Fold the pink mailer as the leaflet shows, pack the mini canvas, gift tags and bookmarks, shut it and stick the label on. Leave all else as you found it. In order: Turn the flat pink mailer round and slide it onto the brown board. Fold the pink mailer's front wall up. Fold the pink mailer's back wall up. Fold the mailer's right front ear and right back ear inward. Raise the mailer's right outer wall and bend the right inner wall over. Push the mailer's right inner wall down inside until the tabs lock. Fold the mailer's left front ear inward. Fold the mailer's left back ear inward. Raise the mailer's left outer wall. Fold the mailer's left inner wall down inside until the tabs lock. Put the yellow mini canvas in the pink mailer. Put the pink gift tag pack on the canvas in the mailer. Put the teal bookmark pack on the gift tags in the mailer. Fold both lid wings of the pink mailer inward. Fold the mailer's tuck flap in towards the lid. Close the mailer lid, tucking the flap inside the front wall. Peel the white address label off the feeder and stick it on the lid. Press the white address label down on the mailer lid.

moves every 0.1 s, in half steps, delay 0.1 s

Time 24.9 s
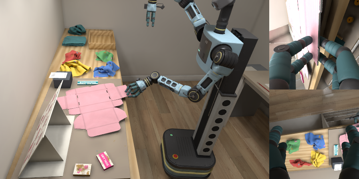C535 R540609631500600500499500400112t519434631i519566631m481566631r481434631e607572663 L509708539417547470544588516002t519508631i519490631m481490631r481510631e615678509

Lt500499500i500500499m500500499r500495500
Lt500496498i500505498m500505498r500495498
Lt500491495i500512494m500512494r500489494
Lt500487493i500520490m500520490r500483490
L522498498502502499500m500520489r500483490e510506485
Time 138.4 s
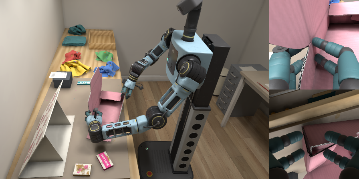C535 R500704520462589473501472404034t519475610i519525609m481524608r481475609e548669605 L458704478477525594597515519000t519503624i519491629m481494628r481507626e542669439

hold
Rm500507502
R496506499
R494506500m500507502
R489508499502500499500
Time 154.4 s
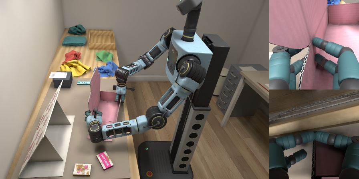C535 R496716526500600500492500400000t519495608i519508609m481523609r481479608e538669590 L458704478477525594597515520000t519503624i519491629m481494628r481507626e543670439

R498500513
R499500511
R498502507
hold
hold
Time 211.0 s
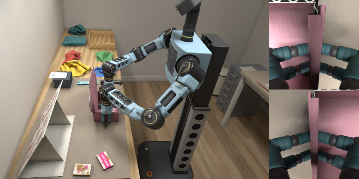C535 R476708527500600499503499400003t519490606i519509607m481509607r481491607e522656588 L478714474500600499504499400003t519509605i519490604m481490605r481509603e538660426

L504504499
Li500513489
L502506501
L503506503
L504506505
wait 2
L503510503t500495496i500511491m500512490r500489492
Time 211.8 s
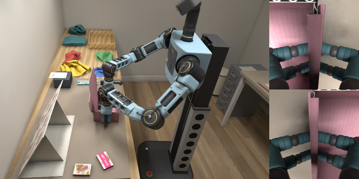C535 R476708527500600499503499400003t519490606i519509607m481509607r481491607e522656588 L478715475500600500504500400003t519510605i519491604m481491604r481509603e537660426

L503514503t500497498i500508494m500509493r500492495
L503516503t500498500i500506496m500507496r500494498
L502520501t500499501i500504498m500505498r500496499
L502522501t500499500i500502500m500503500r500497501
L502526501m500502500r500498502
L502528501i500501501
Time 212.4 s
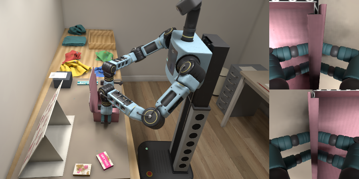C535 R476708527500600499503499400003t519490606i519509607m481509607r481491607e522656588 L478715475500600500504500400004t519511605i519490604m481490604r481510602e537660426

L504530499t500499500m500501501r500499503
L502528499t500500501
L502522499r500498500
L502518499i500501501
hold
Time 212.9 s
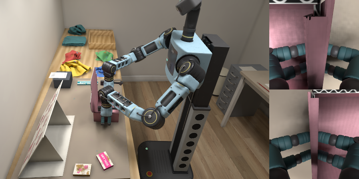C535 R476708527500600499503499400003t519490606i519509607m481509607r481491607e522656588 L478718475500600500503500400005t519512606i519490604m481490604r481511605e538661427

Li500500501m500501501r500498501
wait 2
Rt500506496i500491493m500491493r500510493 L502510499t500498499i500503499m500503499r500496499
Rt500499500i500499500m500500499r500500499 L502508499i500502499r500497499
Rt500498500i500502500m500502500r500498500 L502506499t500499500i500501500m500501500r500499500
R502502499502498501500t500499500i500501500m500501500r500499500 L502502499t500501500i500499500m500499500r500501500
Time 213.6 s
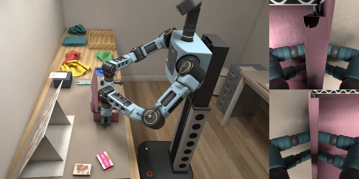C535 R476708527500600499503499400006t519489607i519511607m481511607r481489607e522656588 L478718475500600500503500400006t519511606i519490605m481490605r481511605e538661427

Rt500498500i500502500m500502500r500498500 L502500499t500504500i500497500m500497500r500503500
R502494499t500499500i500501500m500501500r500499500 L502492499t500501500i500499500m500499500r500501500
R502458499t500488501i500513501m500512501r500488501 L502458499t500502500i500498500m500498500r500502500
R502420506500502500500t500491501i500510501m500509501r500490501 L502418499t500506501i500494501m500494501r500506501
R504406528500516500500t500489502i500514502m500512502r500487502 L502388499t500510502i500490503m500490503r500510503
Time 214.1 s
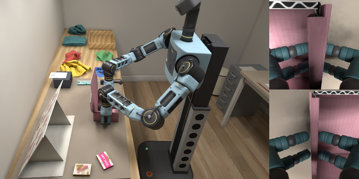C535 R476705527500600500504500400018t519483607i519517608m481517608r481483608e522656588 L478715474501600500503500400010t519514607i519487605m481487605r481513605e538661426

R506418555500530500500t500495501i500506501m500506501r500494501 L505380496500498500500t500507502i500492503m500492503r500507503
R506436577500544500500t500495503i500505503m500506503r500495503e505474561 L510392476500484500500t500507503i500491504m500491504r500509504e488470474
R506448590500552500500t500497503m500504503r500497503e509464574 L514412454500470500500e499460452
R505454596501556498500t500497503i500503503m500503503r500497503e513458580 L520428432500458500500t500506503i500493504m500493504r500507504e509450433
R506456598501556498500t500497503i500503503m500503503r500497503e517456580 L522438419502452499500t500503501i500497502m500496502r500503502e519440422
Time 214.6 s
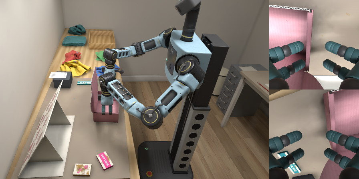C535 R476690540499600500479499402037t519473611i519526611m481526611r481474611e522651598 L479693470500600500513500401033t519525610i519476609m481476609r481525610e536655421

R508456598501556498500e524460576 L524440412501450498500t500506505i500493506m500493506r500507505e524434420
R506456598500556500500t500496504i500504504m500505504r500495504e528460573 L523446416501450498500e529440429
R506458598500556500500e532464566 L518460441499464498500
R507460594500554500500i500503502r500497502 L511478468
R505472567501538498500 Lr500501501
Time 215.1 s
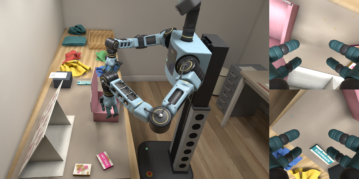C535 R477681560499600500442499419047t519469616i519531615m481531615r481468615e527643614 L484683454500600501544501410047t519532615i519468616m481468615r481531615e541643406

R503484539
hold
hold
R502500499
hold
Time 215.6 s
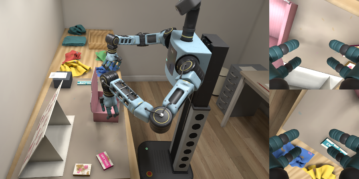C535 R477678567501600500432500427048t519468616i519532615m481532616r481468615e530640619 L484682454500600500545500411047t519532615i519468616m481468616r481532616e541642405

hold
hold
R506498498 L504498499
hold
hold
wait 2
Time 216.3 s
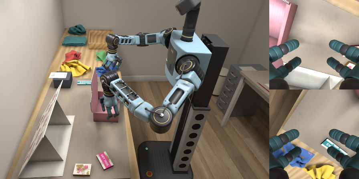C535 R478678566501600500432501427048t519468616i519532615m481532616r481468615e530640619 L484682453500600500545500411047t519532615i519468616m481468616r481532616e542642405

Lt500501500
Lt500505505i500495505m500495505r500505505
Lt500516512i500484512m500484512r500516512
Lt500527515i500473515m500473515r500527515
Lt500526511i500472511m500472511r500528511
Lt500516505i500482506m500482506r500518506
Lt500509501i500489501m500489501r500511501
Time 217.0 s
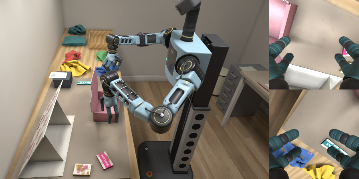C535 R478678566501600500432501426048t519468616i519532615m481532616r481468615e530640619 L484682453500600500545500411096t519557631i519445630m481445630r481555630e542642405

Lt500504500
R502498501
L500500494500496500500
L487506462500478500500
L471512423500458500500t500498500i500502500m500502500r500498500
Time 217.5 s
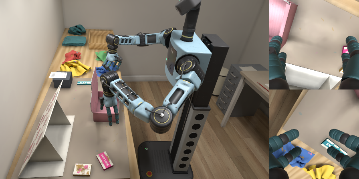C535 R478678567501600500432501426048t519468616i519532615m481532616r481468615e530640619 L483682452500600500548500412112t519566631i519434631m481434631r481566631e542642405

L461518395500444500500t500494502i500509503m500509503r500491503
L457520381501438502500t500498500i500503500m500503500r500497500
L456520377501436502500t500494502i500511503m500511503r500489503
L456518377499434502500t500499499i500501499m500501499r500499499
L454518378498434501500t500497500i500505501m500505501r500495501
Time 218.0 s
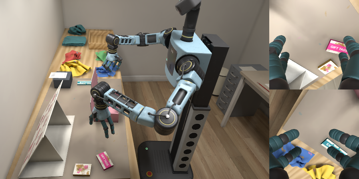C535 R478678566500600500432501426048t519468616i519532615m481532616r481468615e530640619 L476686431500600502577501436103t519561633i519441633m481441633r481559633e545640401

L454518378498434501500t500489502i500518502m500518502r500481502
L454518378498434501500t500498498i500500498m500500498r500500498
L454518378499436502500t500500498
L454518378499436502500t500495500i500507500m500508500r500492500
L458518385498438501500t500502499i500496498m500495498r500505498
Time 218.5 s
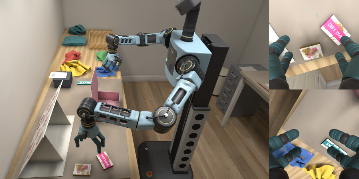C535 R478678566500600500432501426048t519468616i519532615m481532616r481468615e530640619 L466690406500600502598500478095t519556631i519445632m481446632r481554632e543639402

L472512419496454501500m500496499r500504499
L485506456
L496500485
Li500498500
hold
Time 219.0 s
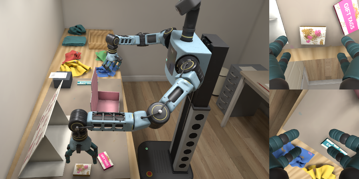C535 R478678566500600500432501426048t519468616i519532615m481532616r481468615e530640619 L461692393500600500600500502098t519558631i519443631m481443631r481557631e537637406

hold
L501530498
L499562496
L499578496
L499578498t500496500i500503500m500503500r500497500
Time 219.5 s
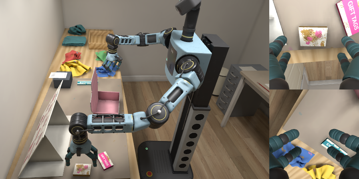C535 R478678566500600500432501426048t519468616i519532615m481532616r481468615e530640619 L460700392500600500600500502099t519558631i519442631m481443631r481557631e535639408

L502572499t500496501i500505501m500505501r500494501
L504566501t500497500i500503500m500503500r500497500
L504546501t500496501i500506501m500506501r500494501
Lt500501500i500499500m500499500r500501500
Lt500501500i500499500m500499500
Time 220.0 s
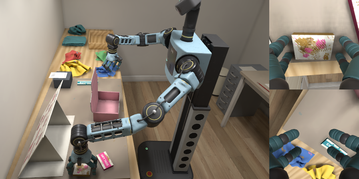C535 R478678566500600500432501426048t519468616i519532615m481532616r481468615e530640619 L460712392500600500600500502089t519553632i519447632m481447632r481552632e533642412

Lt500497499i500502499m500502499r500497499
Lr500497499
hold
L502498501t500495500i500504500m500504500r500496500
Lt500494500i500505500m500505500r500495500
Lt500494500i500505500m500505500r500495500
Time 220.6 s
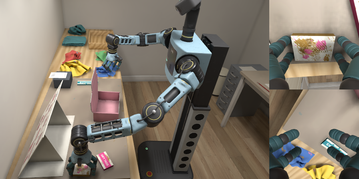C535 R478678566501600500432501426048t519468616i519532615m481532616r481468615e530640619 L460713392500600500600500502082t519548631i519450631m481451631r481549631e533643413

Lt500494500i500505500m500505500r500495500
Lt500494500i500505500m500505500r500495500
Lt500499500i500505500m500505500r500495500
Li500499500m500499500r500494500
Lm500499500
Lt500494500i500506500m500506500r500494500
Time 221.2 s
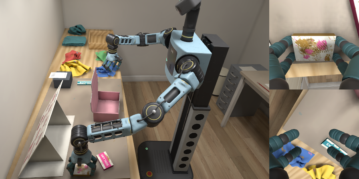C535 R478678566501600500432501426048t519468616i519532615m481532616r481468615e530640619 L460712392500600500600500502073t519544631i519455631m481455631r481544631e533643413

Lt500490500i500515500m500515500r500487500
Lt500487499i500521499m500521499r500481499
Lm500519499
Li500518499
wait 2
L502452501
L503404503
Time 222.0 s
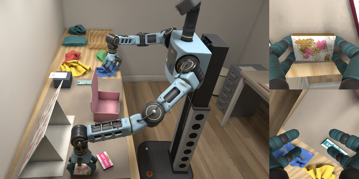C535 R478678566501600500432501426048t519468616i519532615m481532616r481468615e530640619 L460712392500600500600500502070t519541631i519456631m481456631r481542631e533642413

L508372514501504502500
L520372532502512499500e529468456
L536404567502528499500
L552444599501544498500
L563476621501554498500
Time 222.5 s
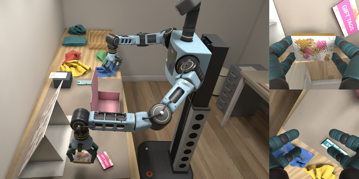C535 R478678566501600500432501426048t519468616i519532615m481532616r481468615e530640619 L462691396499600500600501496070t519541631i519456631m481456631r481542631e539638404

L570490632501558498500
L571496636502558499500
L571496636502558499500
L567496637501560498500
L561498638501560498500
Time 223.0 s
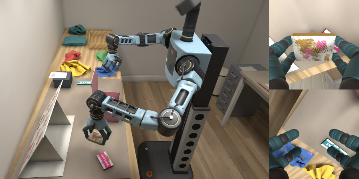C535 R478678566501600500432501426048t519468616i519532615m481532616r481468615e530640619 L475688422499600500591501458070t519541631i519456631m481456631r481542631e549640399

L548498644503560497500
L533498647503560497500
L515498650502560499500
L502498649502560499500
L496498649502560499500
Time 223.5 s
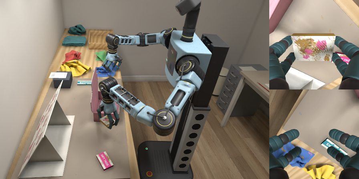C535 R478678566501600500432501426048t519468616i519532615m481532616r481468615e530640619 L483688451500600500565500424070t519541631i519456631m481456631r481542631e543645405

L492498650502560499500
L491498648500558500500
L491498648501558502500
L491498648501558502500
L493498640502556501500
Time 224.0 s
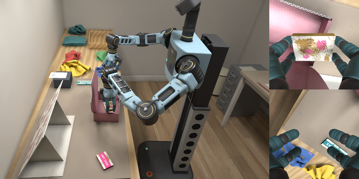C535 R478678567501600500432501426048t519468616i519532615m481532616r481468615e530640619 L480688485501600500524500403070t519541631i519456631m481456631r481542631e526649429

L496498599502540501500
L499498552
hold
hold
hold
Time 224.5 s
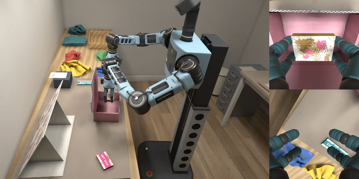C535 R478678567501600500432501426048t519468616i519532615m481532616r481468615e530640619 L479688501501600500503500400070t519541631i519456631m481456631r481542631e521648438

hold
hold
hold
hold
hold
L501542498
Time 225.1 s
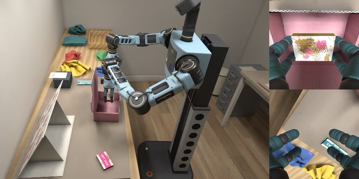C535 R478678567501600500432501426048t519468616i519532615m481532616r481468615e530640619 L479688501500600501503501400070t519541631i519456631m481456631r481542631e521648438

L499582496
L497606497
L497604497500502500500
L499586498
L501566498t500491500i500514500m500514500r500487500
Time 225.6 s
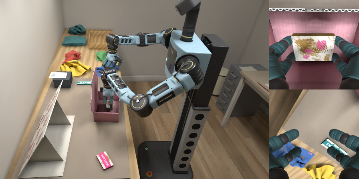C535 R478678567501600500432501426048t519468616i519532615m481532616r481468615e530640619 L478706500501600501502501400070t519541631i519456631m481456631r481542631e525653439

L501540498t500497500i500505500m500505500r500495500
Lt500501500i500499500m500499500r500501500
Lt500503500i500497500m500497500r500503500
Lt500505500i500495500m500495500r500505500
Lt500512500i500490500m500490500r500511500
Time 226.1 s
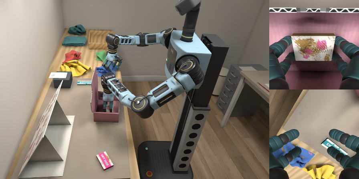C535 R478678567501600500432501426048t519468616i519532615m481532616r481468615e530640619 L478712500501600501502501400076t519545631i519453631m481453631r481545631e526655440

Lt500509500i500493500m500493500r500509500
Lt500505500i500497500m500497500r500506500
hold
hold
L502454499e488480495
L503412497
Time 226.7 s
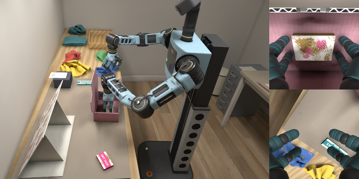C535 R478678567501600500432501426048t519468616i519532615m481532616r481468615e530640619 L478711500501600501502501400090t519553631i519447631m481447631r481553631e525654439

L502382487500502500500
L504382470500508500500
L506412434500520500500
L508450400500532500500t500499500
L509480374499540498500t500495501i500506501m500506501r500494501
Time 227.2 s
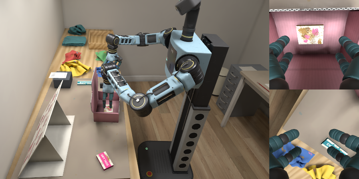C535 R478678567501600500432500426048t519468616i519532615m481532616r481468615e530640619 L479691494500600501496501400089t519553631i519447631m481448631r481553631e524647430

L510496364499544498500t500498500i500502500m500502500r500498500
L510502362498544499500t500495501i500506501m500506501r500494501
L510504362498544501500t500499500i500501499m500501499r500499499
L510504362498544501500t500497500i500504500m500504500r500496500
L508502362500544500500t500500499i500500499m500499499r500500499
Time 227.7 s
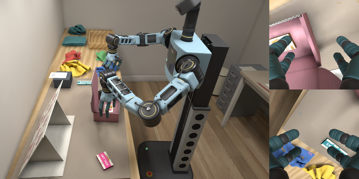C535 R478678567501600500432501426048t519468616i519532615m481532616r481468615e530640619 L480690467500600501465501406080t519548632i519452632m481452632r481548632e535643410

L510504362499544498500t500501500
L510504364498544499500t500499500i500500499m500500499r500500499
L510504364498544501500t500499500i500501500m500501500r500499500
L510504364498544501500t499500500i500501500m500501500r500499500
L508502364498544501500t500496500i500507500m500507500r500493500
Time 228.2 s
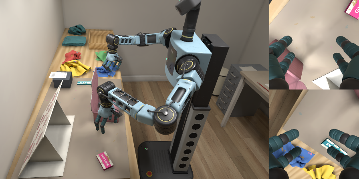C535 R478678566501600500432501426048t519468616i519532615m481532616r481468615e530640619 L482691441501600501441501420079t519547631i519452631m481452631r481548631e546637399

L508502362498544501500t500499500i500501500m500501500r500499500
L508502364500544500500t500495500i500508500m500508500r500492500
L510502370500540500500t500499500i500499500m500499500r500501500
L508502406498530501500
Lt500501500
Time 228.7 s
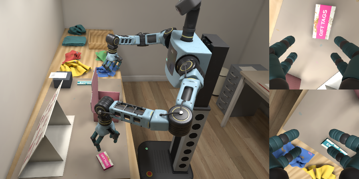C535 R478678566501600500432501426048t519468616i519532615m481532616r481468615e530640619 L484692410501600501417501444070t518544631i519457631m481457631r481543631e558629392

Lt500501500
hold
hold
hold
hold
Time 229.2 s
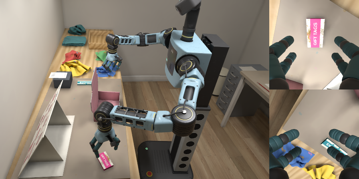C535 R478678566501600500432501426048t519468616i519532615m481532616r481468615e530640619 L484693406501600500415501448073t518545631i519455631m481455631r481545631e558628391

hold
L501496504
hold
hold
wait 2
L503532497
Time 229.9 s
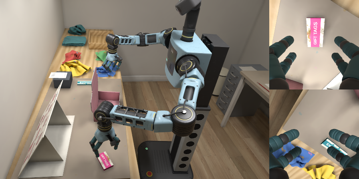C535 R478678566501600500432501426048t519468616i519532615m481532616r481468615e530640619 L484692407501600500415501448073t518545631i519455631m481455631r481545631e558628391

L504562493
L504580493
L503578495500498500500i500501500m500501500r500499500
L502572499t500496500i500507500m500507500r500493500
L502566499t500497500i500503500m500503500r500497500
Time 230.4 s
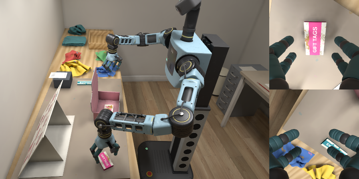C535 R478678566501600500432501426048t519468616i519532615m481532616r481468615e530640619 L484703405501600500415501448073t518545631i519455631m481455631r481545631e557632393

R502500501 L502544501t500495500i500507500m500507500r500493500
L504524501t500499500i500499500m500499500r500501500
Li500499500m500499500r500501500
Lt500495500i500505500m500505500r500495500
Li500505500m500505500
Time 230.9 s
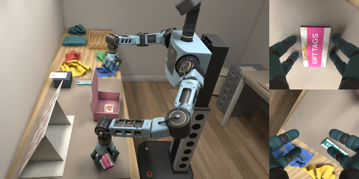C535 R478678566500600500432501426048t519468616i519532615m481532616r481468615e530640619 L484712405501600500415501447065t518541631i519459631m481459631r481540631e556635394

Lr500495500
Lt500495500i500505500m500505500r500495500
Lt500495500i500505500m500505500r500495500
Lt500495500i500505500m500505500r500495500
Lt500495500i500505500m500505500r500495500
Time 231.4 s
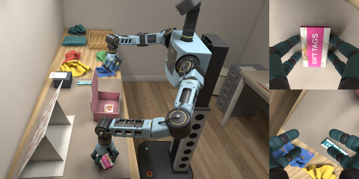C535 R478678566501600500432501426048t519468616i519532615m481532616r481468615e530640619 L484712405501600500415501447052t518534631i519466631m481466631r481536631e557635394

Lt500495500i500505500m500505500r500495500
Lt500499500i500501500m500505500r500495500
Lm500500499r500499500
Lt500495499i500507499m500506499r500494499
Lt500490498i500514497m500513497r500487498
Lt500487497i500519496m500518496r500482496
Lr500482496
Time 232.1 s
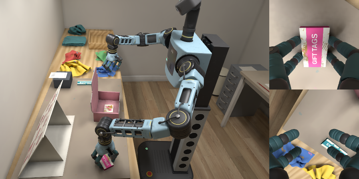C535 R478678566501600500432501426048t519468616i519532615m481532616r481468615e530640619 L484712405501600500415501447045t518531631i519470631m481471631r481532631e557635394

Li500517496
hold
hold
L501454502e498476492
L501410502e504462486
L501376510500502500500
